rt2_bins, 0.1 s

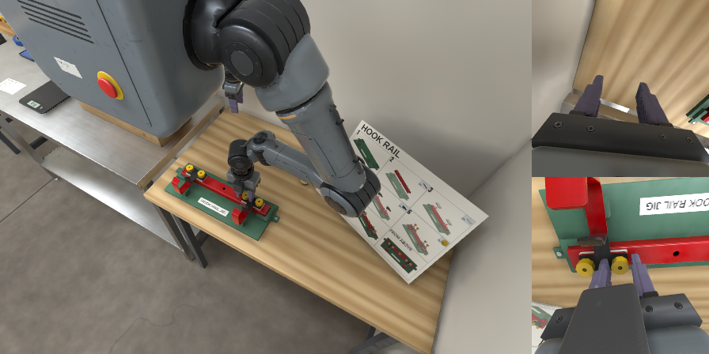R 137 -111 65, 0 0 -100, -12 99 0, 34. L 448 119 125, 0 0 -100, -97 -26 0, 52. Base. Camera -300 -445 917, 51 30 -81, 50 -87 -1

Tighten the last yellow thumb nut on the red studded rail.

0 128 128 128 128 128 128 255 128 128 128 128 128 128 115 128 128 128
